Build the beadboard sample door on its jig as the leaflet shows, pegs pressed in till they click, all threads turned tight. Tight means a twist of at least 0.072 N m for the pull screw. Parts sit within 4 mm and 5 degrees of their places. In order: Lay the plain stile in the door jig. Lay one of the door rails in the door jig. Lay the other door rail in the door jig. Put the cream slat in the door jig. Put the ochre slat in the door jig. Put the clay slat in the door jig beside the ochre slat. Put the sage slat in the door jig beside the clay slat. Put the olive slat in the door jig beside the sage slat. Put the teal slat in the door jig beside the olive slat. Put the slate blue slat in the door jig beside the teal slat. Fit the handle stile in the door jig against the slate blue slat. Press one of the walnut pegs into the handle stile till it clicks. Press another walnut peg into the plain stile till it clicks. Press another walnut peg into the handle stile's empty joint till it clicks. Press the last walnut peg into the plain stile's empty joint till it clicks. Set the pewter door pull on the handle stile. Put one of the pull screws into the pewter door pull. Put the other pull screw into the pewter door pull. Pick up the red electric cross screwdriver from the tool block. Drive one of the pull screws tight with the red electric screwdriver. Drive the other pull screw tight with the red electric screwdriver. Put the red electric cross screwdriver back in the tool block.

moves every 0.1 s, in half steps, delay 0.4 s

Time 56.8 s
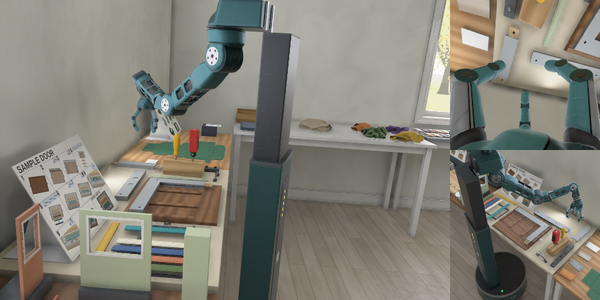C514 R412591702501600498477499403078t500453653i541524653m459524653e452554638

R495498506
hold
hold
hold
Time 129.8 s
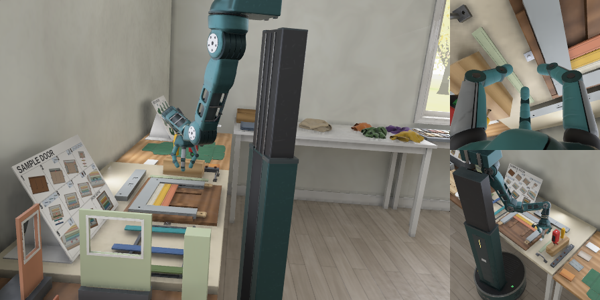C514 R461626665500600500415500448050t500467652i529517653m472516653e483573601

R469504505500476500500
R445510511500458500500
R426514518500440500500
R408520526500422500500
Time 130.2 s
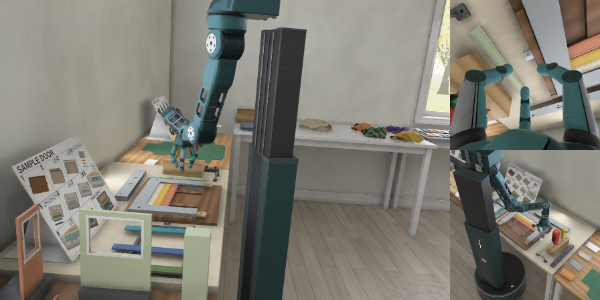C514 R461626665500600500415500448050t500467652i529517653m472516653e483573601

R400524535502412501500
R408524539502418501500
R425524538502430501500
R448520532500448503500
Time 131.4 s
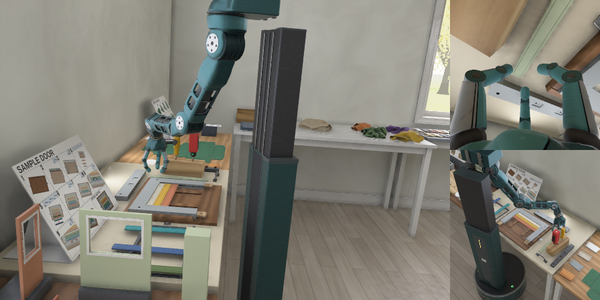C514 R429635678500600499499499400050t500467652i529517653m472516653e470566611

R500518500
R500524500
R498528499
R497524500
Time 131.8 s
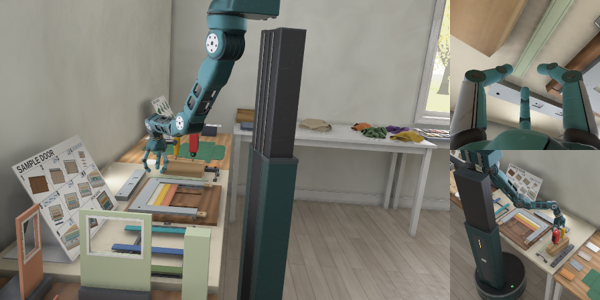C514 R429635678500600500499500400050t500467652i529517653m472516653e471566611

R500518500
R500510500
hold
R500502500
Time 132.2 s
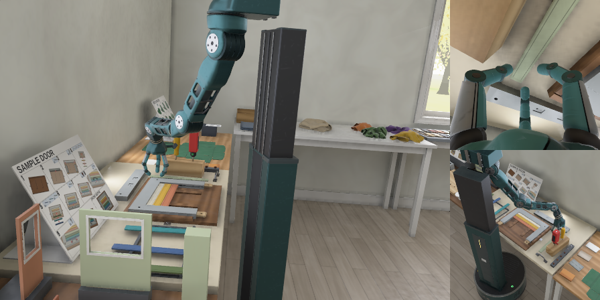C514 R428640678500600500499500400050t500467652i529517653m472516653e470565612

hold
Rt500505500i495497500m505497500
hold
Rt500505500
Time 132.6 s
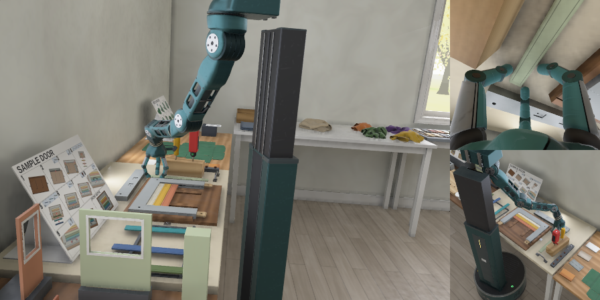C514 R428642678500600500499500400050t500467652i529517653m472516653e469564612

Rt500504500i495497500m503498500
Rt500503499i495497498m505497498
Rt500504499i495497498
Rm505497499
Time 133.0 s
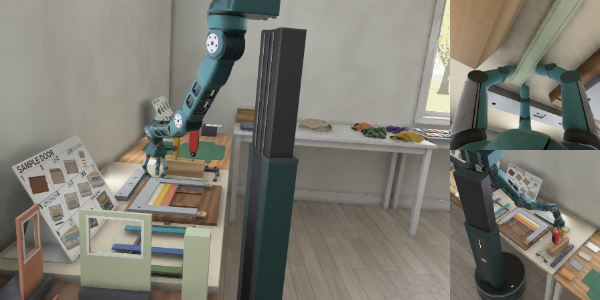C514 R428642678500600500499500400042t500471652i526515653m475514653e469564612

hold
Rm503498499
Rt500503499i498499500
hold
R500502497
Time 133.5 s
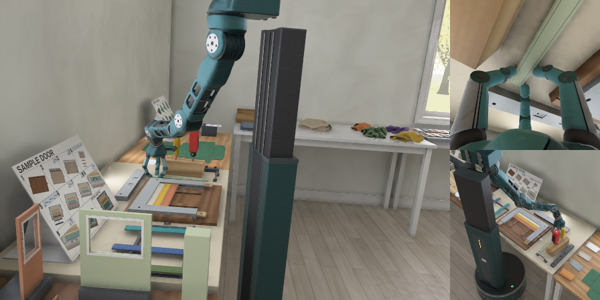C514 R428642678500600500499500400033t500474652i521512651m479512652e469564612

R501502493
R499502486
R500502479
R500502476
R500502479
R499502486
Rt500501500i502501500m499500500
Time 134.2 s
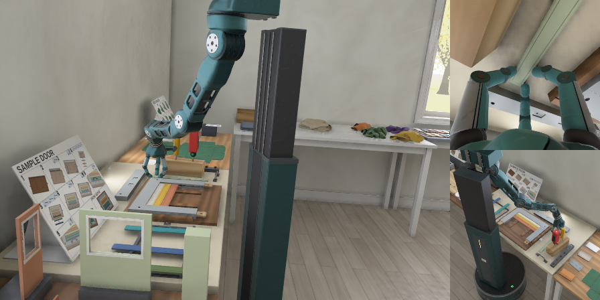C514 R428642677500600500499500400032t500474652i520512651m480512652e469565611

Rt500498500i504502501m496502501
Rt500497500i505503501m495503501
hold
Rt500497501
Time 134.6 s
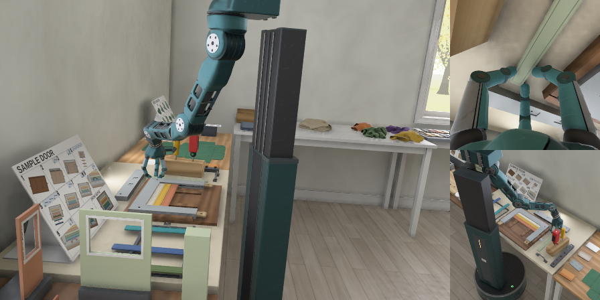C514 R428642673500600500499500400032t500474652i520512651m480512651e471567608

hold
hold
R500492500i502501501
R500482500
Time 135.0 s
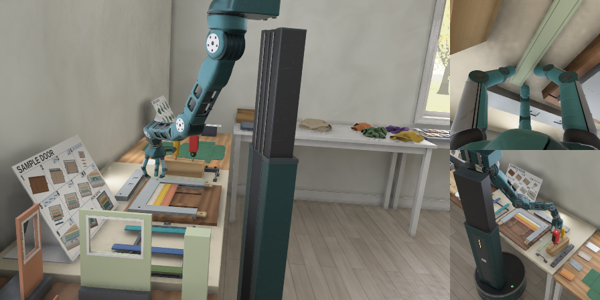C514 R428642673500600500499500400039t500471652i524514652m476514652e471567608

R499466502t500501500
R500458500i499500500
R500462500
R501474498
R500486500
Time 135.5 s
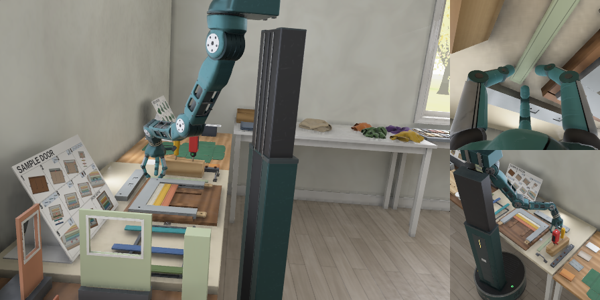C514 R428640673500600500499500400042t500470653i525515653m475514652e471568607

hold
hold
hold
Rt500492502i507504502m493504502
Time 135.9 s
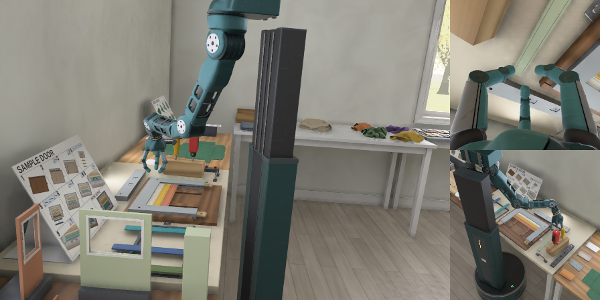C514 R428633672500600500499500400041t500471653i525514653m475514652e472568606

Rt500476505i522513505m478513505
Rt500458503i538522502m462522503
Rt500453498i541523498m460523498
Rt500468495i529517495m471517495
Rt500483495
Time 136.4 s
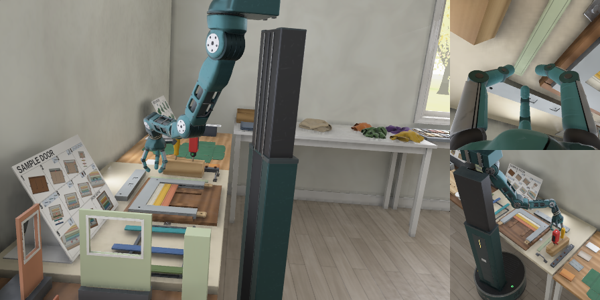C514 R428633672500600500499500400048t500467654i528516654m472516653e472568606

hold
hold
hold
hold
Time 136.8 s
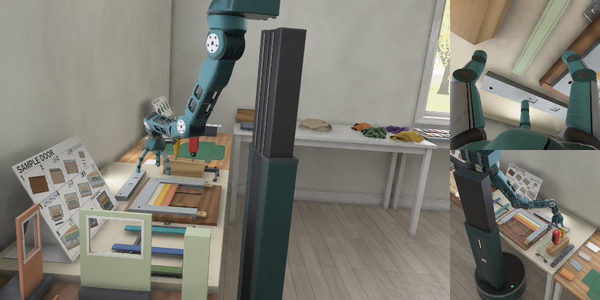C514 R428633672500600500499500400145t500419654i570540654m430540654e472568606

R501498498500502500500t500510501i497498500m504498500
R504498498501506498500t500514501i492495500m509495500
R510496495501512498500i490494500m510494500
R514494493500518500500t500508499i491495499m509495499
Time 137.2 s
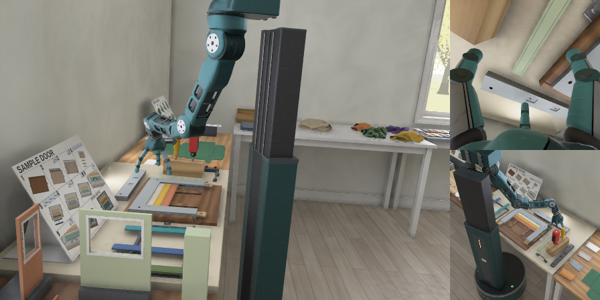C514 R428633672500600500499500400148t500415652i572542653m427542653e472568606

R517494493500522500500t500505499i491495499m509495499
R518494495501524498500t500504500i491495500m510494500
R521494494500526500500t500505500i490494500m511494500
R521494497500526500500t500506500i489494500m511493500
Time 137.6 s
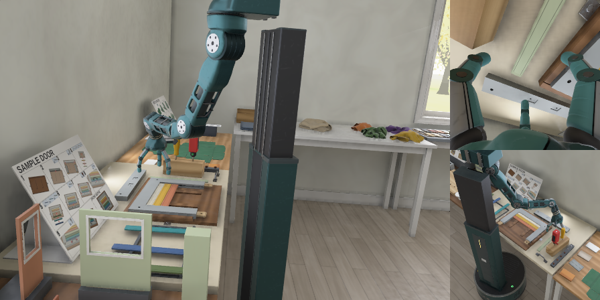C514 R429632672500600501493501400129t500428653i564537653m437537653e472569606

R523496499500526500500t500508500i490494500m511494500
R523498501501526498500t500508500i490494500m511494500
R523500501500528500500t500508500i490494498m511494497
R524500503500526500500t500508500i490494495m510494493
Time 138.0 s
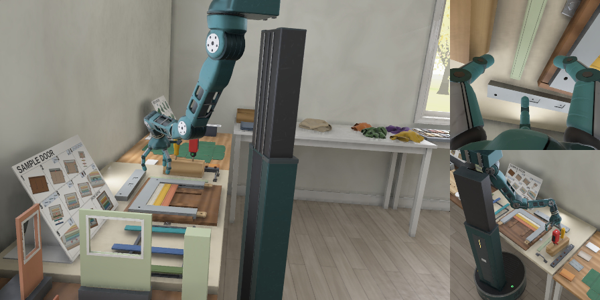C514 R433631671500600501475501403108t500434653i553530653m448530652e473569605

R524502503500526500500t500509500i490494490m510494488
R523502501500526500500t500509500i489494486m510494487
R523502501500526500500t500512494i496498493m504498493
R524504503500526500500t500512490i496498493m503498495
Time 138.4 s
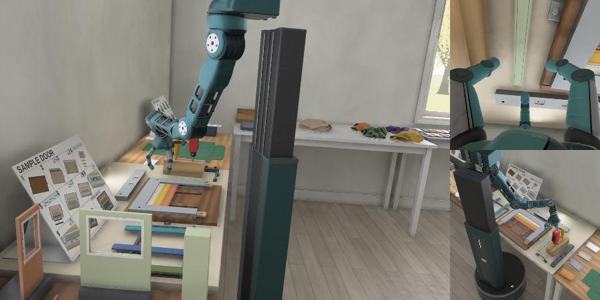C514 R438631671500600501457501410082t500444652i540523652m461522651e474570605

R526506504500526500500t500511487i498499497
R526506504500526500500t500511491i497498497m503498497
R526508507500526500500t500511498i489494494m511494494
R527508508500526500500t500499501i499500500m500500501
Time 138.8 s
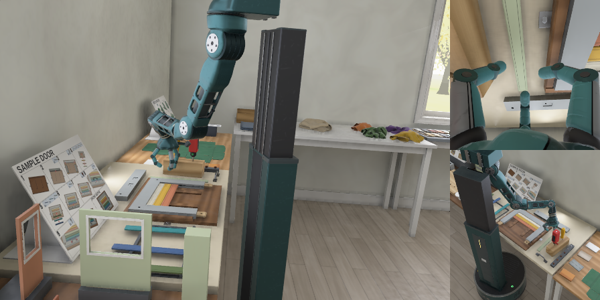C514 R443631671500600501441501419057t500457650i530517639m472516638e475570606

R528508511498526499500t500499497m498501502
R528508514498526499500t500497497
R527508515500522500500t500501497m497502501
R524508513500518500500
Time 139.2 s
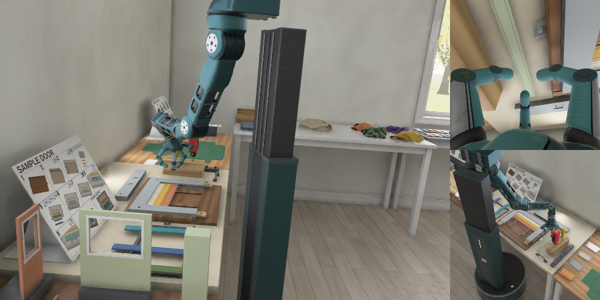C514 R448633672500600501426501432038t500471640i523513634m478513634e475569607

R517506507500514500500
R510504504500510500500t500500499
R503500503
hold
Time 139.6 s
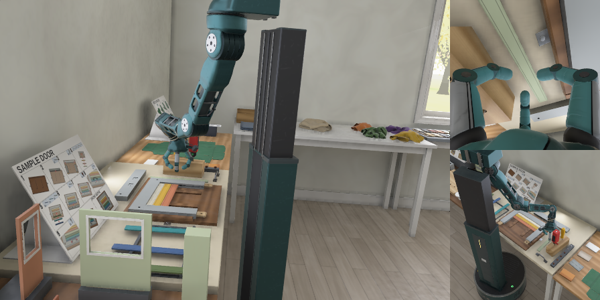C514 R454635675500600501416501446045t500468637i526515636m473515637e476568611

R500500500
hold
hold
R500504500
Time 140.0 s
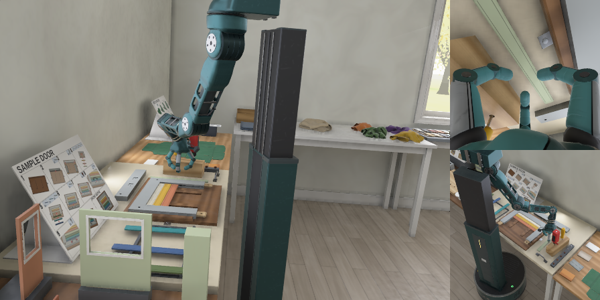C514 R456635676500600501413501451046t500469636i527515636m473516637e476567612

R500510500
R500520500
R500528500
R500532500
R500530500
R500528500
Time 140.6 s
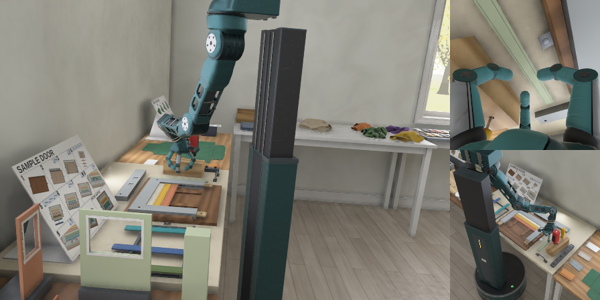C514 R456636676500600501413501451046t500469636i527515636m473516637e476567612

R498526499499500502500
R498518499
R500512500500500500500
hold
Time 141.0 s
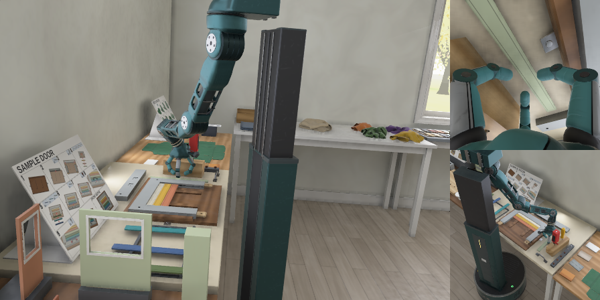C514 R456642676500600501413501451046t500469636i527515636m473516637e475566614

hold
hold
Rt500504500i496497500m504497500
hold
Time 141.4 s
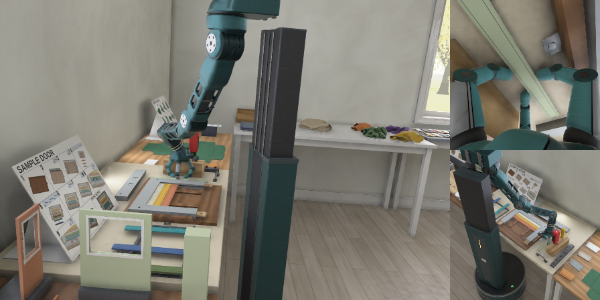C514 R456646676500600500413500451046t500469636i527515637m473516637e474565616

Rm505497500
Rt500501500i499499499m501499499
Rt500501499i498499498m501499498
Rt500502499i497498498m502499498
hold
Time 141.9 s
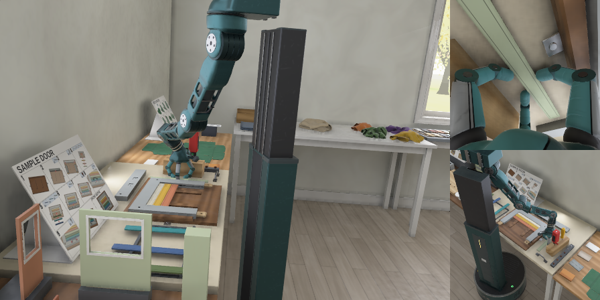C514 R456647676500600500413500451040t500471636i524514637m475514637e474565616

hold
R500498500
R500494500
R500486500
